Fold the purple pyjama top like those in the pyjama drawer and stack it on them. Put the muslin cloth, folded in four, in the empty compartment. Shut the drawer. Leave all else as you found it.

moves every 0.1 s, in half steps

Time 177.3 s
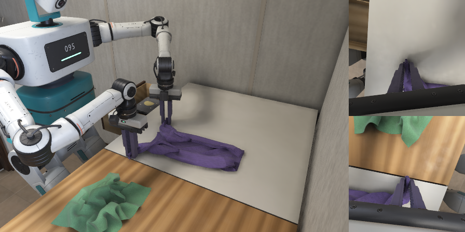C530 R462653439501600500410500543017e415598383 L492653496500600500599500485017e483565568

hold
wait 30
R502502500500500500492 L498506504502500500492
hold
hold
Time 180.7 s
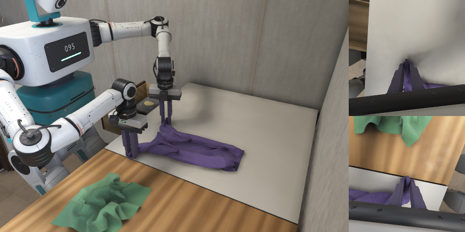C530 R462653439501600500410500543017e414598383 L492653496501600500599499485014e483565568

L498506502
hold
hold
R500502500500500500495 L498506502500500502495
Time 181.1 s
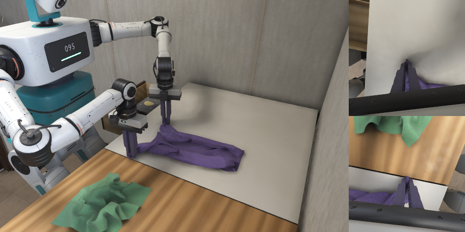C530 R463653439501600500410500543005e415598383 L492653496501600500599499485004e483565567

R500502500500500500495
hold
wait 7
L498492500502506500500
L499476494500512500500
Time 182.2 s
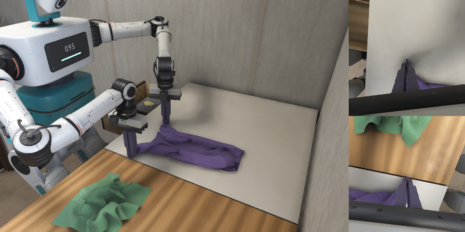C530 R463653439501600500410501543005e414598382 L492652496500600500599500483004e483564568

L502456488500516500500
L504444484500522500500
L507444481500524500500
L509448479502526500500
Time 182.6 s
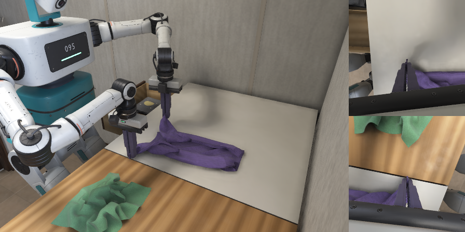C530 R463653439501600500410501543005e414598382 L493641492500600500595499468004e483560566

L511450475502530500500
L512452471500534498500
L515454466499538496500
L519454460499540496500e502472468
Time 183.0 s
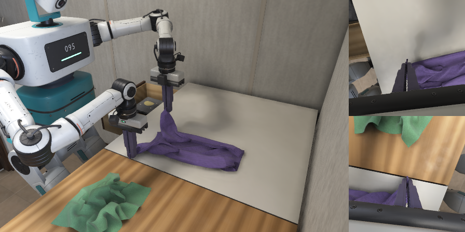C530 R463653439501600500410501543005e414598382 L495631486502600500584499446004e484556560

L522456456499540494500e503476462
L522460452499540494500e503484460
L524464453499540494500
L528470453499542494500
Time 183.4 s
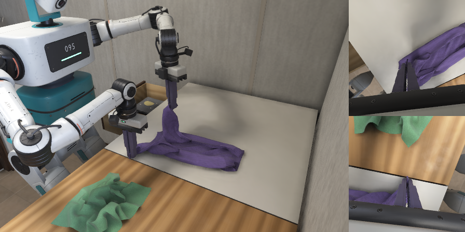C530 R463653439501600500410501543005e414598382 L500622476505600498564495423004e485552552

L532480458499542494500
L533490462499540494500
L535498464499540492500
L537504464499540490500
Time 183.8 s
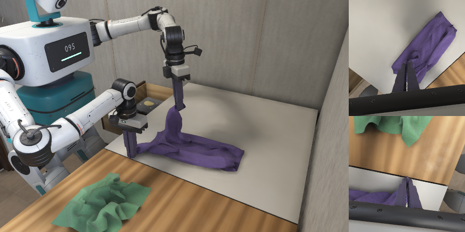C530 R463653439501600500410501543005e414598382 L507619468509600496537493407004e485552544

L539510465502540488500
L541514465502540488500
L543516467502540488500
L543518467500542488500
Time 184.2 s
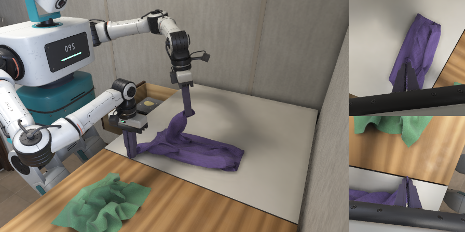C530 R463653439501600500410501543005e414598382 L516621460515599494507493401004e485554537

L540522469500542488500
L540522471500538488500
L540524473502534488500
L538526475502528488500
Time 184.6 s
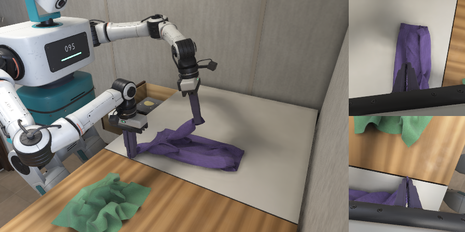C530 R463653439501600500410501543005e414598382 L525626454521597489478494403004e485558532

L535530476500522488500
L535536478499518490500
L535542480499516490500
L533548480499514490500
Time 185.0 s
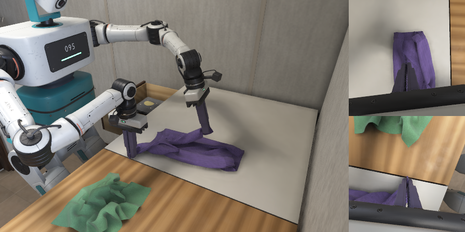C530 R463653439501600500410501543005e414598382 L533634449526595486463497407004e485563527

L533550480500516488500
L531550482499516490500
L524544485499512492500
L517534490499508494500
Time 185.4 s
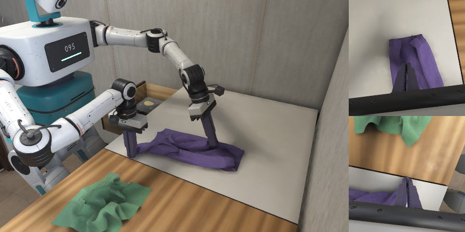C530 R463653439501600500410501543005e414598382 L539645445531593483454499411004e483569522

L509516495501506496500
L502506498500502498500
L500500500
hold
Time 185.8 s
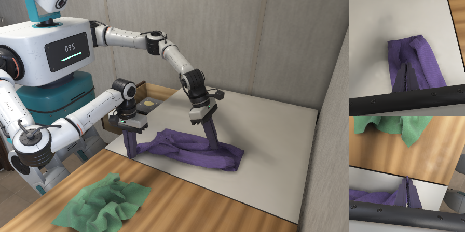C530 R463653439501600500410501543005e414598382 L540647444533593482452500412004e483571522

hold
hold
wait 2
L504504497498500498500
L511506491497500496500
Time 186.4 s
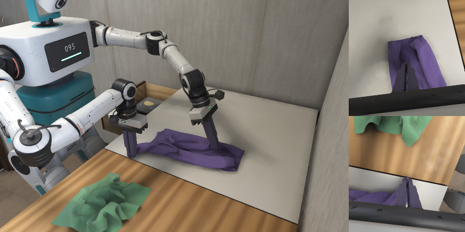C530 R463653439501600500410501543005e414598382 L541647444534592481452500412004e483571522

L520506486495500491500
L526504483495502489500
L524502485495502489500
L518502488495500491500
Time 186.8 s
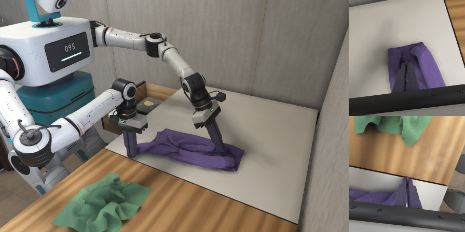C530 R463653439501600500410501543005e414598382 L546648441540589478451500413004e483573520

hold
hold
L502500500
hold
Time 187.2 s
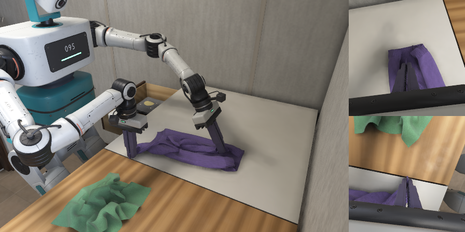C530 R463653439501600500410501543005e414598382 L546648440541588477452500412004e482573520

hold
hold
hold
L500500500500500500532
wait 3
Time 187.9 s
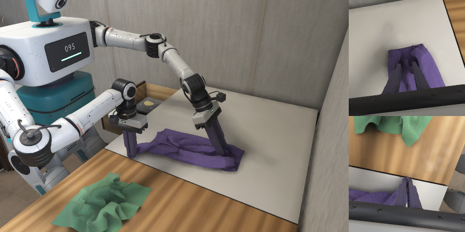C530 R463653439501600500410501543005e414598382 L546648440541588477452500412036e482573520

hold
hold
hold
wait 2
R500496500 L496488501
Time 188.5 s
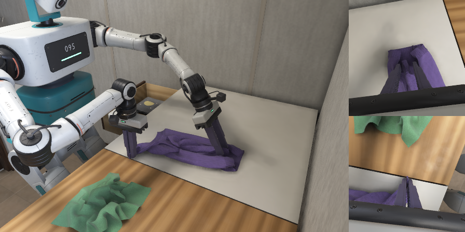C530 R463653439501600500410501543005e414598382 L546648440541588477452500412036e482573520

R502492502500498500500 L494472503
R503484504 L493452507
R506480503500498500500 L492440513500500500503
R506478503500496500500 L490442519
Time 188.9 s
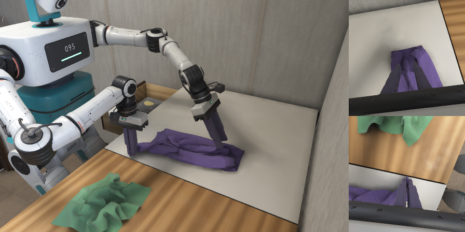C530 R463650440501600500409501541005e416597383 L545639442541588477452500412036e484567524

R506478503500494502500 L489452523502500502500
R507476505500490502500 L490460529e506470531
R509474507500488500500 L491466539502500502500e505466543
R509474507500488498500 L491468551502500502500e505472555
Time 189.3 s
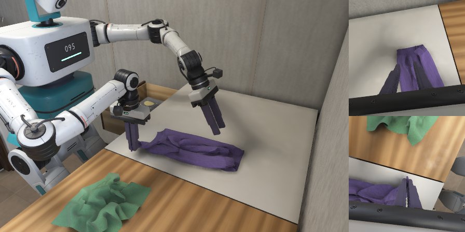C530 R465645441500600500406500535005e418594384 L543629449541589478452500412039e485560532

R509472507500488500500 L490470559501500504500
R513470508500488500500e518468504 L492472565
R515472510500488500500e518456500 L491476569502500502500
R515470510500488500500e518454502 L491478571502500502500
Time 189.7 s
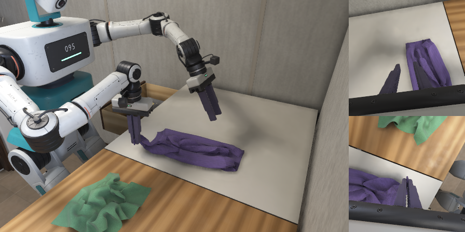C530 R467638443500600500404500527005e422588385 L541623463539589479452500412039e486556546

R515470510500488500500e518452504 L489480569501500504500
R517470510502486500500 L487484567
R521470511500486500500 L486486565502500502500
R525470511498480498500e518468516 L484488562502500502500
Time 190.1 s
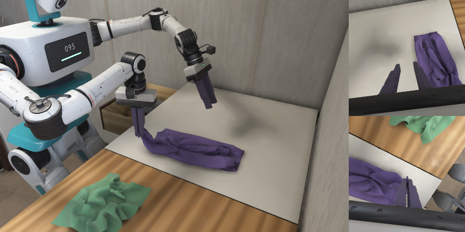C530 R471632445500600500401500517005e425580387 L538619477538590479452500412039e484554561

R531468510496472498500e520450517 L482490560
R541466509497464496500 L478492562
R549464512497462494500 L476494563
R557464511495462493500 L476492561
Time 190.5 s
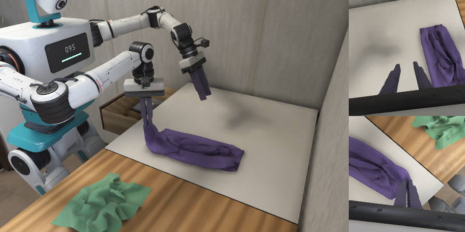C530 R480624447503600498400503492005e430571392 L533617491537590479452500412039e479555574

R561468508495460493500 L476496557e475496551
R564474506495460493500 L478496550
R564480502495460493500 L477496537
R565490498493460493500 L479500525
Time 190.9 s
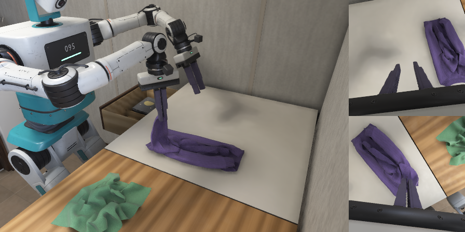C530 R493619449508600496407506463005e435565401 L528616502537590479452500412039e474555585

R563500494491462493500 L482500516
R566510490489462491500 L482500512
R568516489487462490500 L483500510
R566522486487462490500 L487500506
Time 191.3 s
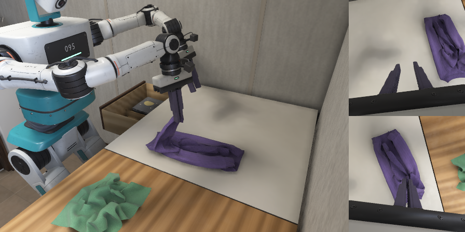C530 R508620447515599491422506438005e438564409 L524616505537591479452500412039e472555589

R565526484487462490500 L491500505
R559530479489466491500 L494500503
R553530477489472491500 L496500501
R549534476489480491500
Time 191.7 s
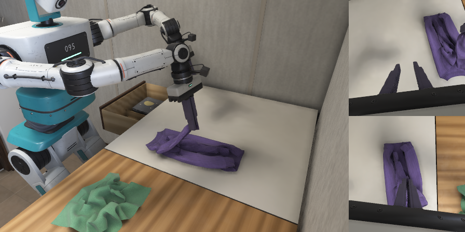C530 R520626443523596487440504420005e439566415 L522616506537591480452500412039e471555590

R547538476489488489500
R543544477491492489500
R542546475491492489500
R541550477489490489500
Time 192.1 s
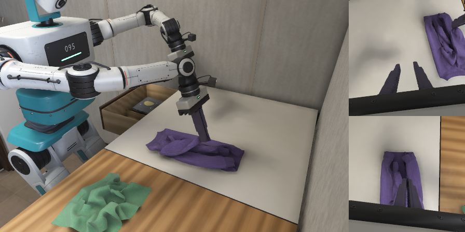C530 R530635437531593482446502416005e440570419 L522616506537591480452500412039e471555590

R539552481491490489500
R530544486493492491500
R522532489495496493500
R511516495
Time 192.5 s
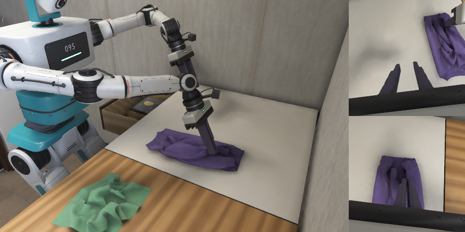C530 R537645434538590479451501413005e440576424 L522616505537591480452500412039e471555590

hold
hold
hold
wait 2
R506500499501498496500
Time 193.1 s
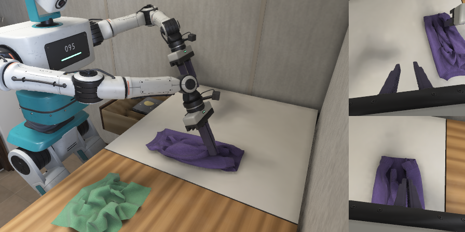C530 R537645434538590479451501413005e440576424 L522616505537591480452500412039e471555590

R512498498499498492500
R521500497500500488500
R525502495500498486500
R527502495498498484500
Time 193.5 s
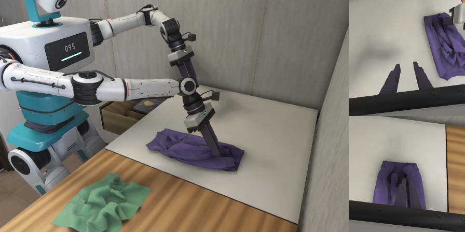C530 R541645433546586479452504412005e440577422 L522616506537591480452500412039e471555590

R527500495498498484500
R523500495500498486500
R517500496499498490500
hold
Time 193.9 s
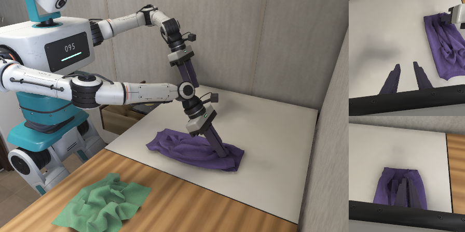C530 R546645432554581479454508412005e440579420 L522616505537591480452500412039e471555590

hold
hold
hold
R504500501500500498500
R508502499499500496500
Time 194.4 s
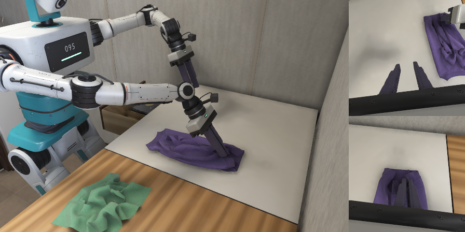C530 R546645432555581479454508412005e440579420 L522616506537591480452500412039e471555590

R512506500497500494500
R516506500497498492500
R514506500499498492500
R510504499499500494500
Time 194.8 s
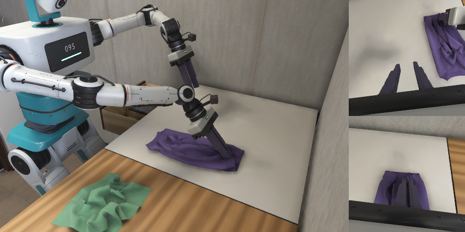C530 R549646432559577478455509411005e440580422 L522616506537591480452500412039e471555590

hold
hold
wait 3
R500500500500500500527
hold
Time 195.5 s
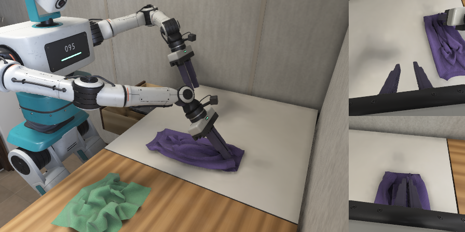C530 R550647432560576477454509412005e440581423 L522616505537591480452500412039e471555590

hold
hold
hold
hold
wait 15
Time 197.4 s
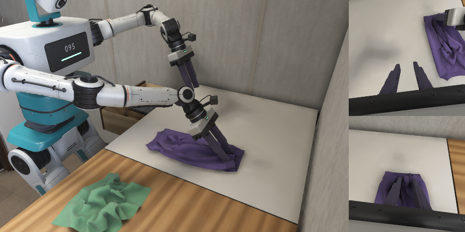C530 R550647432560576477454509411032e440581422 L522616506537591480452500412039e471555590

R496484503
R491466505502500502503
R483448506501500504500
R475440509501500506504
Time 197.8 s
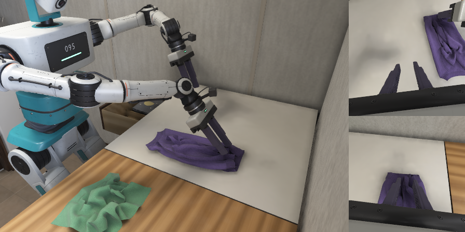C530 R547638433559578478454509411036e440577418 L522616505537591480452500412039e471555590

R468440510503500508500
R466444510506502513500
R460448511508504517500
R456450513510504519504
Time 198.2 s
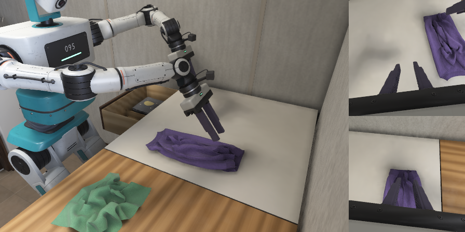C530 R539626435551584480452508413040e439568413 L522616506537591480452500412039e471555590

R450452512510504519500
R446452511510504519500
R442454511509504521500
R438458510509504521504
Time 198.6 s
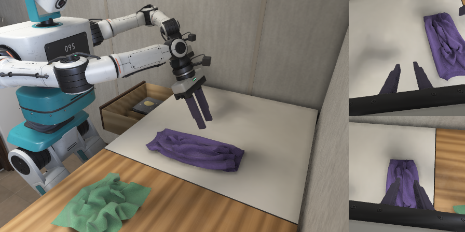C530 R527616438537592486448508415044e438561410 L522616505537591480452500412039e471555590

R434460510509504521500
R434464510510504519500
R444472509508504517500
R459482507506504513500
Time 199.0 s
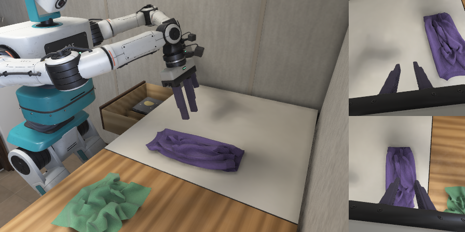C530 R514608440525596491445506416044e436557405 L522616505537591480452500412039e471555590

R477492505
R492498501
hold
hold
R490502503502506502500 L491502493502492502500
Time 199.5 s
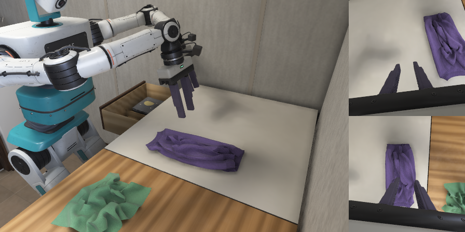C530 R512608440523597491445506417044e435556404 L522616506537591480452500412039e471555590

R475502505502516502503 L480504485501484506504
R463506505503524504500 L473504476501474510500
R455510508503530506500 L467504472500466512505
R453514508505532507500 L466506469502464512500
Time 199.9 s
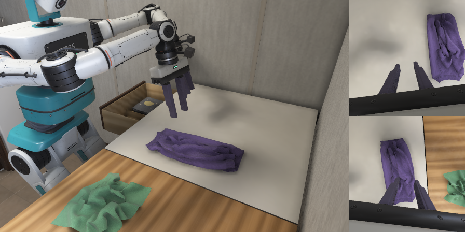C530 R505609442519598490431506427044e435557402 L517617501534593487469498405044e475553583

R455516508505532507504 L466506469502464512500
R457518509505532507500 L465508471502462512500e521482446
R459518509505534509500 L465510473502462512504
R461520509505534509500 L467508474500464512500
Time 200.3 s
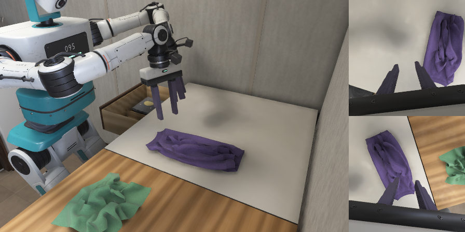C530 R495613443511599490415504447048e434559399 L509619495528596497497498400048e480550571

R463520509505532509500 L467510474500464512500
R464520510503532506503 L469510476502464512500
R469522508505532507500 L469512476500464514500
R472524511509530505500e494510485 L469514476494464513500
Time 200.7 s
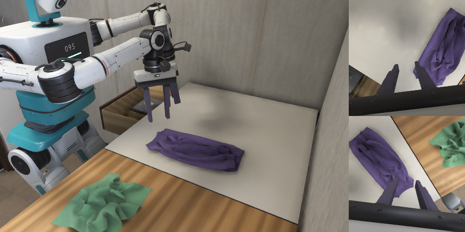C530 R488617445504600492405501469051e433562398 L502621489518598504524500403048e483550561

R476524513514526502500 L471516476490466515503
R476526513514524498500 L471518476486468514500
R478530511517524496500 L471524476484468514500
R480532512517524496500 L473524476484466514500
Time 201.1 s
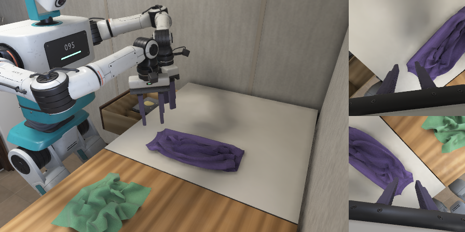C530 R482623448504600502401505489051e430567391 L496625484507600498548495412050e484552560

R482532512516524498503 L475528477486466514500
R484534512516524498500 L477532477486468514500
R485536510516524498500 L477534479484468514500
R487538508514524498500 L476536481484468514500
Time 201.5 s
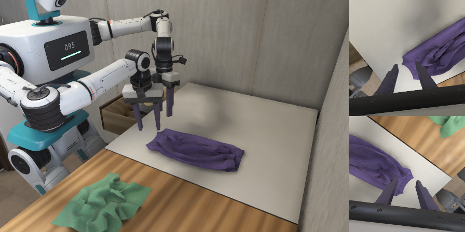C530 R479631451508599513401507508054e425574385 L491632479498599488569492428051e484558562

R489536509514522498500 L478536481486468514503
R493532507512518498500 L484530486489474511500
R495522505510514499500 L487522490491482507500
R498512504 L493510495495490505500
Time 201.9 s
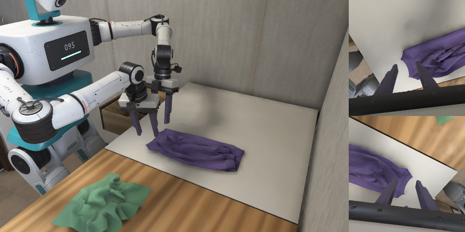C530 R477638452512597521403507523054e421580381 L487638475493597478582493444054e484563565

hold
hold
L500500500
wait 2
R500506500 L498508500
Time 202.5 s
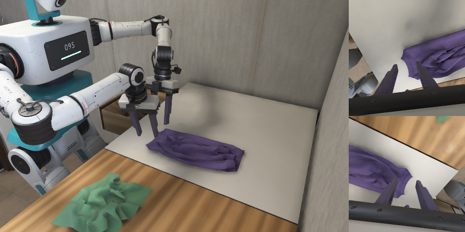C530 R477638452512597521403507523054e420580381 L487639475492597477583494445054e484563565

R500514500 L496518499
R500524500 L498526500
R500530500 L500530500
R500532500 L502532500
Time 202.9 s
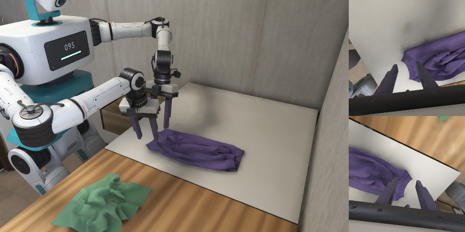C530 R477643452511597521403506523054e420583382 L486644475492597477583494445054e484566564

R500532500 L502530500
R500534500 L502532500
R500532500500500498500 L500530500
R500526500 L500524500
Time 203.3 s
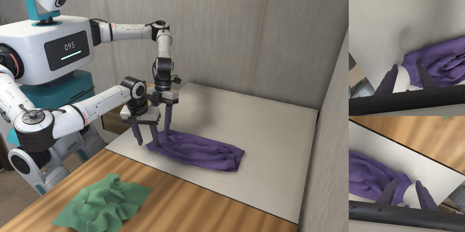C530 R477650452512597521403507523054e419586382 L486650475492597477583494445054e484569564

R500518500 L500518500
R500510500
hold
hold
hold
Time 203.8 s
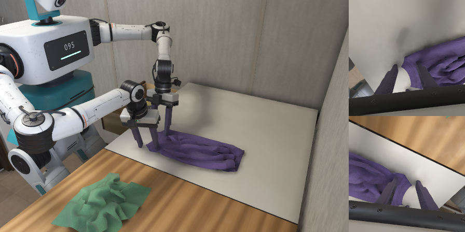C530 R477652452513597521403508523054e419587382 L486652475492597477583494445054e484570563

hold
R502504498500500500494 L504506501500500500493
R504504497500500500487 L506506499500500500486
R509504495 L508506497500500498500
R511504495500500500481 L511506495500500498479
